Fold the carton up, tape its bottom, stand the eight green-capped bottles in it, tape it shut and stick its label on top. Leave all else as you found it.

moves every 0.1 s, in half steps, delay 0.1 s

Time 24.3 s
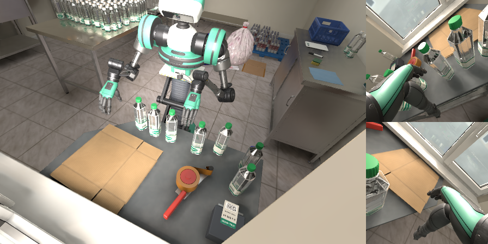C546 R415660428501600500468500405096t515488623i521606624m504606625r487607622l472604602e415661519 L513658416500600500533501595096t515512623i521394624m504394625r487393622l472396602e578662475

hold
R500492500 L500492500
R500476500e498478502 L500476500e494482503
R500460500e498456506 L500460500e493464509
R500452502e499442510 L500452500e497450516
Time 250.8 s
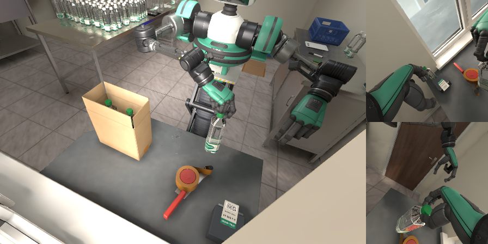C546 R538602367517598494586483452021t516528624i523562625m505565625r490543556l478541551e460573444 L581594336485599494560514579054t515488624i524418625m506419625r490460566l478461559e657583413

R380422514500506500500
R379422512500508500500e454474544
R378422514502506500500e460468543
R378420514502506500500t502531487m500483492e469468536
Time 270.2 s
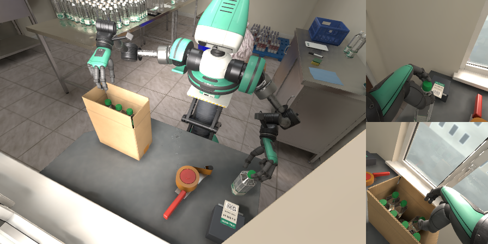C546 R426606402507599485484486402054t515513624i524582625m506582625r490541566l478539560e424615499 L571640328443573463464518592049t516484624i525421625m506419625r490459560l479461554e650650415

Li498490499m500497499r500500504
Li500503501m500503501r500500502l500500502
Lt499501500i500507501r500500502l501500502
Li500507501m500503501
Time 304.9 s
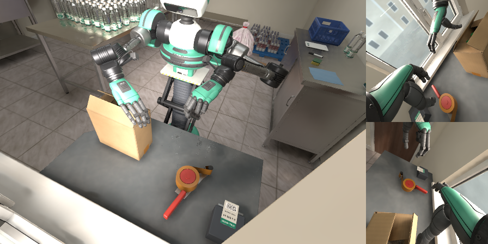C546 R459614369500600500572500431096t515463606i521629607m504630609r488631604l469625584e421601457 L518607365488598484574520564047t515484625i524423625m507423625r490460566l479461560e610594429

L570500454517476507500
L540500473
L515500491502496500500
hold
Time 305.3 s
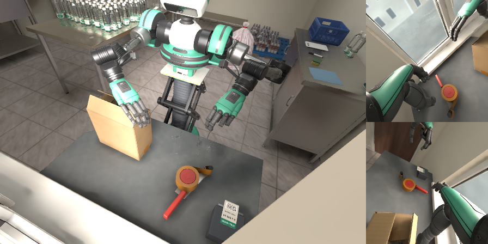C546 R459614369500600500572500431096t515463606i521629607m504630609r488631604l469625584e421601457 L533607356484599495561514578047t515484625i524423625m507423625r490460566l479461560e613592432

hold
hold
hold
hold
B500504500
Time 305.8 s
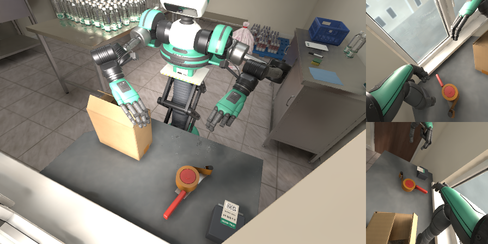C546 R459614369500600500572500431096t515463606i521629607m504630609r488631604l469625584e421601457 L533607356484599494561514578047t515484625i524423625m507423625r490460566l479461560e613592432

B500512500
B499523500
B499532500
R512500497500500502500 B499541500
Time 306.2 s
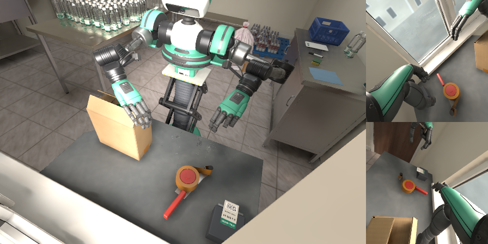C546 R463614367501600500572500431096t515463606i521629607m504630609r488631604l469625584e425601455 L537606354485599494561514578047t515484625i524423625m507423625r490460566l479461560e617592431

B499547500
L502500498 B499552500
B499555500
B499557500
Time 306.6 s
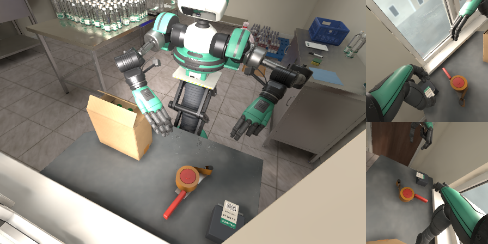C546 R482614360500600500572500431096t515463606i521629607m504630609r488631604l469625584e441601449 L556607346484599494561514578047t515484625i524423625m507423625r490460566l479461560e633592424

B499557500
B499555501
B499552501
B498546500
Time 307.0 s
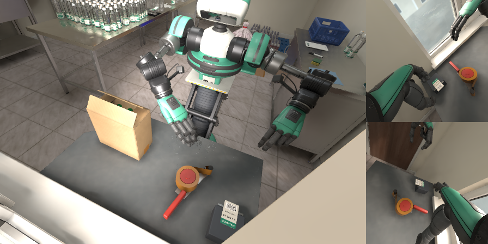C546 R503614351500600500572500431096t515463606i521629607m504630609r488631604l469625584e462601440 L577607338484599494561514578047t515484625i524423625m507423625r490460566l479461560e654592415

B499540500
B499532500
B500523500
B499513500
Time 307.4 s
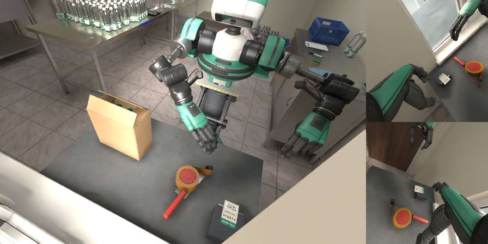C546 R518614345499600500572500431096t515463606i521629607m504630609r488631604l469625584e478601433 L591607332484599494561514578047t515484625i524423625m507423625r490460566l479461560e670592409

hold
hold
hold
hold
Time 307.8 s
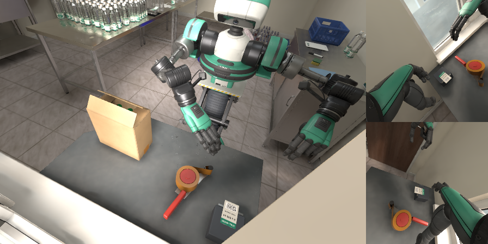C546 R519614345500600500572500431096t515463606i521629607m504630609r488631604l469625584e481601432 L593607332484599494561514578047t515484625i524423625m507423625r490460566l479461560e673592408

R502500498
hold
hold
hold
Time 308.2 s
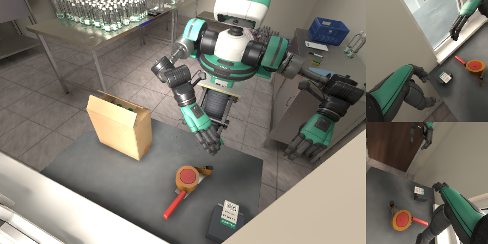C546 R519614345500600500572500431096t515463606i521629607m504630609r488631604l469625584e481601432 L593607331484599494561514578047t515484625i524423625m507423625r490460566l479461560e673592408

hold
R498534500
R496574498
R494612498
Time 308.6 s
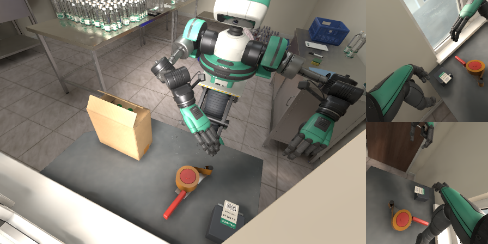C546 R519618345500600500572500431096t515463606i521629607m504630609r488631604l469625584e481602433 L593607332484599494561514578047t515484625i524423625m507423625r490460566l479461560e673592408

R492626497
R490636497
R492638499
R492634499
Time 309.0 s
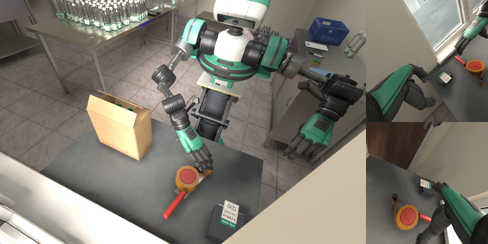C546 R517643344500600500572500431096t515463606i521629607m504630609r488631604l469625584e480614437 L593607331484599494561514578047t515484625i524423625m507423625r490460566l479461560e673592408

R494630500
R496610498
R500588500
R500548500
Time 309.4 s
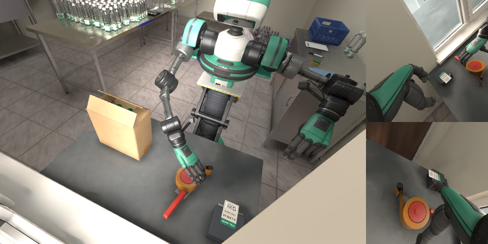C546 R516667344500600500572500431096t515463606i521629607m504630609r488631604l469625584e483623440 L593607331484599494561514578047t515484625i524423625m507423625r490460566l479461560e673592408

hold
hold
hold
hold
R500500500
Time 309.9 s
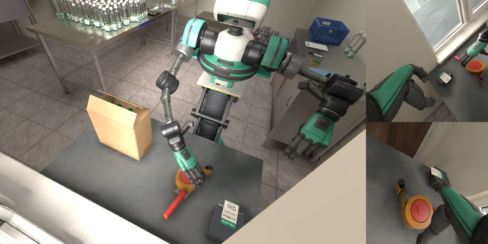C546 R516671344500600500572500431096t515463606i521629607m504630609r488631604l469625584e485625441 L593607331484599494561514578047t515484625i524423625m507423625r490460566l479461560e673592408

R500504500t500503502i500498502m500497502r500497502l501498502
R504518498t500505504i500495504m500494504r500495504l501497504
R508536497500498500500m500495504r500495504
R508548497t500503503i500496504m500495504r500496504l501498503
R504552500500498500500t500502503i500496504m500496504r500496504l501496504
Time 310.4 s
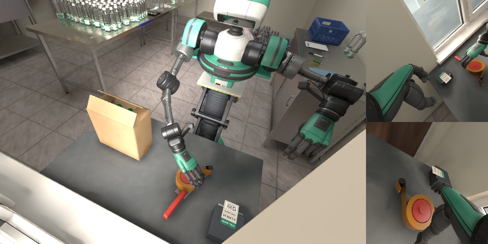C546 R517675343500600500573500431096t515467610i521625610m504626612r488626608l470622587e486625441 L593607331484599494561514578047t515484625i524423625m507423625r490460566l479461560e673592408

R500550502t500502502i500496503r500496503l501496504
R498546504t500503502i500497502
R496528502
Rt500503502i500497502m500498501
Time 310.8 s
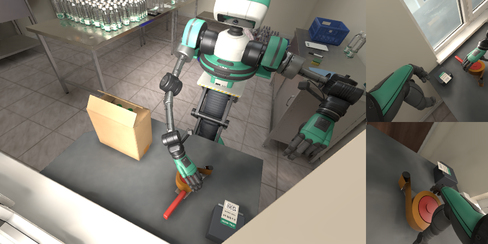C546 R517685343500600500573500432096t515470613i521621614m504622616r488622612l471618591e490627440 L593607331484599494561514578047t515484625i524423625m507423625r490460566l479461560e673592408

Rt500500501i501500500m500499500
Rt500501501i500499501
Ri500501500m500501500
Rt484503500i501494504m500492505r499494505l497495505
Rt485513505i501486506m500488505r499485506
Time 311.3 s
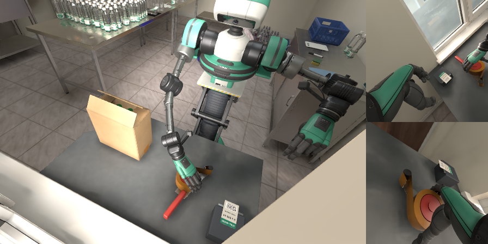C546 R517686343500600500573500432096t515473615i521620615m504621616r488622612l471618591e490627440 L593607331484599494561514578047t515484625i524423625m507423625r490460566l479461560e673592408

Rt488520507i501485506m500487504r499485506l497489509
Rt495521506i500494504m500487503r500485504l499488508
Rt497523505i499494503m499488503r500485503l501488508
R500502502t495527504i499487504m499487503r501485502l502488506
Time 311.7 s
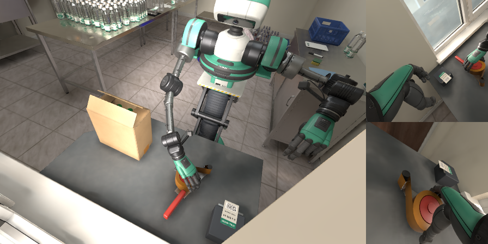C546 R517686343500600500573500432096t500486619i522610620m504609621r487605619l468607601e490627440 L593607331484599494561514578047t515484625i524423625m507423625r490460566l479461560e673592408

Rt492528502i499485504r501485502l503487505
Rt493533502r501485501l503489504
Rt498534504i499489503r501484501l502490503
Rt506533506i499490503l503488503
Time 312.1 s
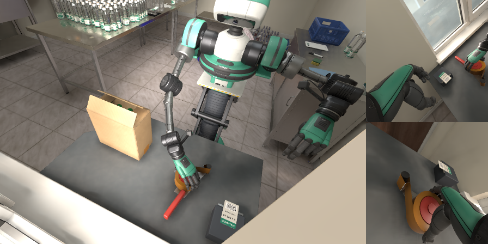C546 R517686344501600499573499432096t492489618i522607622m503607623r486601620l471593607e490628441 L593607332484599494561514578047t515484625i524423625m507423625r490460566l479461560e673592408

Rl503487503
Rt504535506r501485501l503489502
hold
R500500500 L496500502
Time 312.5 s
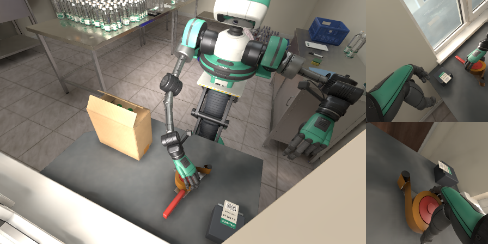C546 R517686343501600499573499432096t499486619i522607622m503607623r486600620l471589609e490627440 L593607332484599494561514578047t515484625i524423625m507423625r490460566l479461560e673592408

R500474500 L469500511504498504500
R500442500e476486502 L436502521507496509500
R496410504498500502500 L405502532509494513500
R485392509494500503500 L388502541511492515500
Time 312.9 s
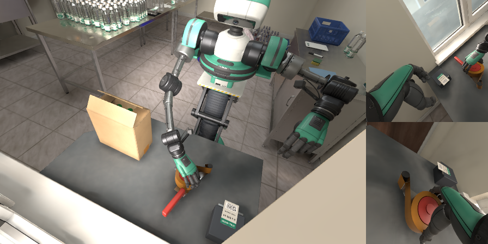C546 R517682344500600500573500432096t499486620i522606622m503606623r486599620l471587609e488627441 L587607333482598496560514579047t515484625i524423625m507423625r490460566l479461560e671593406

R468390523485498507500 L380502546511490517500
R451390536477498512500 L378502546513490517500
R436396547471498516500 L378504544513492517500
R432396549469500515500 L378504544513492517500
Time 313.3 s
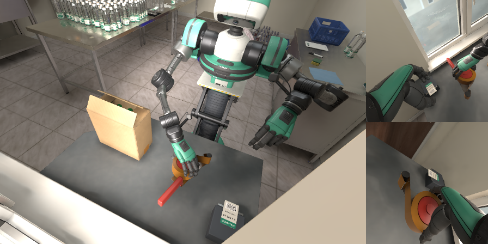C546 R511661347495599491574497433096t500486620i522606622m503606623r486599620l471587609e476625447 L564608342471596503553514584047t515484625i524423625m507423625r490460566l479461560e660600397

R430398550469498515500 L378506544511492517500e423524460
R431398553468498517500 L380504544511490517500
R429400552466498517500 L380502544511490517500
R425404554466498517500 L380504544513490517500
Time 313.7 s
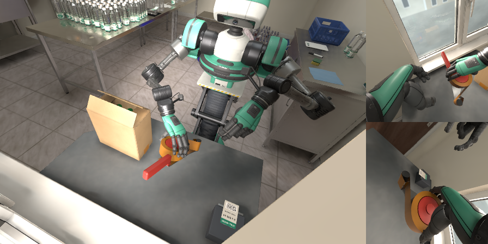C546 R498641356485594470575491435096t500486620i522606622m503606623r486599620l471587609e462624460 L539608351460591509547512587047t515484625i524423625m507423625r490460566l479461560e645605388

R419410556464498519500 L380504544512492519500
R417414559462498521500 L384504543511492517500
R417416559460500521500 L401504536509492515500e422512492
R417418561462500521500e459460611 L425502528507494511500
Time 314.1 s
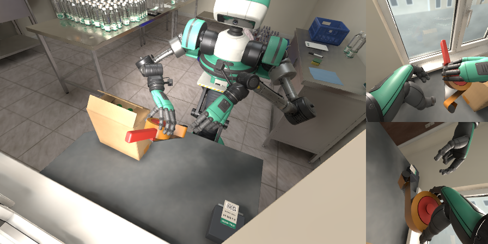C546 R482623366474581448577485438096t500486620i522606622m503606623r486599620l471587609e451621477 L515609359449585514540509591047t515484625i524423625m507423625r490460566l479461560e625610384

R415420559462498521500 L460500517
R417422557462498521500 L485498507502500504500
R419440552468500519500t498528503i499487504
R434460541475500516500t501510500
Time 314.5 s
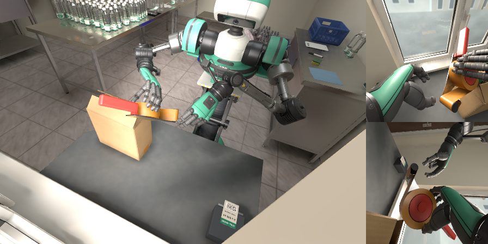C546 R466606377465560428581480444074t498513625i521604623m503599624r487589621l473581610e445612499 L504609363444582515537508592047t515484625i524423625m507423625r490460566l479461560e617611383

R445468534477500512500i500497500m500499500r500499500
R451468530477498512500e505464563
R451468534477498514500i500499500e518526544
R443470539475500514500e534584529
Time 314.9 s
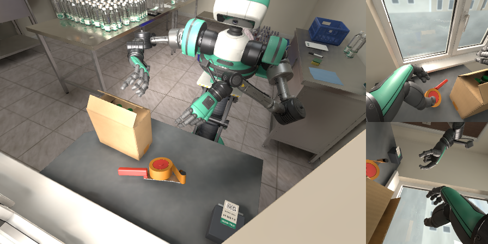C546 R453598384461543419583478449058t499523625i521595625m503596624r487586621l473580610e444602515 L504609363444581516538508592047t515484625i524423625m507423625r490460566l479461560e617611383

R430470544471502516500e545610512
R415470551466500519500e556620497 L500500502
R411470557462500521500
R422472550466498517500
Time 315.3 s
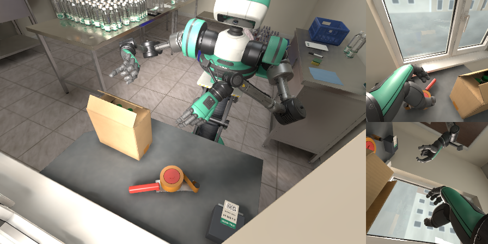C546 R441591392458521412586477454057t499523625i521595625m503596624r487586621l473580610e452621518 L504609363444581515538508592047t515484625i524423625m507423625r490460566l479461560e617611383

R443480535475500512500
R470488518487500507500
hold
hold
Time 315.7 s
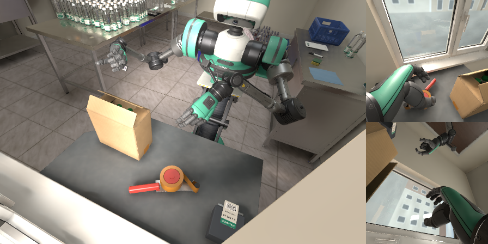C546 R428586400457501410588477458057t499523625i521595625m503596624r487586621l473580610e460633514 L504609363444581515538508592047t515484625i524423625m507423625r490460566l479461560e617611383

R502500500500500500500
hold
R500500500t503498501i500495501m500496501r500497501
Rt516488499i500488500m501488501r500498501l499505499
Rt515485500i500494500m501493501r500504501l500508499
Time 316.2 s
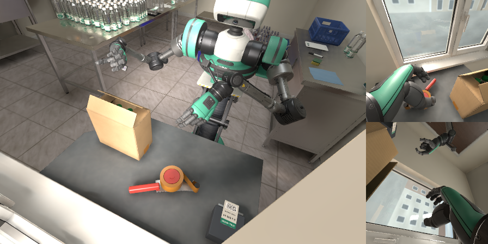C546 R428586400457500410588477458056t504520626i521590626m503592625r487584621l473581610e460634514 L504609363444581515538508592047t515484625i524423625m507423625r490460566l479461560e617611383

Rt510480499i500504500m501502501r500511500l500511498
Rt503481499i500514500m500512500r500513500l500512497
Rt501484499i500514500m500516500r500517500l500512496
Rt501482496i500517496m500518497r500518497l500513494
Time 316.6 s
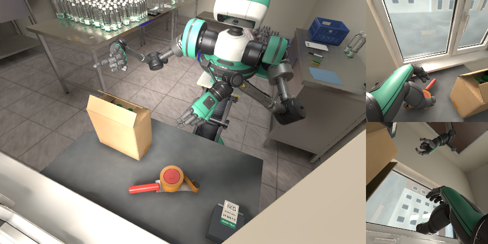C546 R428586400457500410588477458082t514499625i521597626m504596625r487596622l473594607e460634514 L504609363444581515538508592047t515484625i524423625m507423625r490460566l479461560e617611383

Rt501482494i500512495m500514496r500518494l500514492
Rt500482491i500516490m500518490r500516491l499516489
Rt500482490i500517489m500515490r500515490l498516487
Rt498484489i500519485m500515489r500515488l497515486
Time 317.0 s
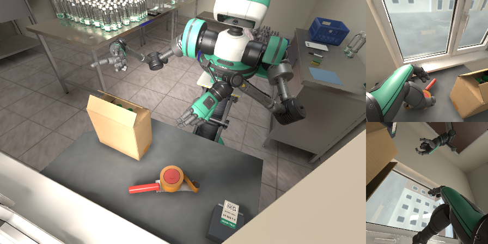C546 R428586400457500410588477458096t515478617i521614620m504617619r487618615l473611597e460634514 L504609363444581515538508592047t515484625i524423625m507423625r490460566l479461560e617611383

Rt500490492m500509493
Rm500506495
Rt501498497m500503497l499503496
hold
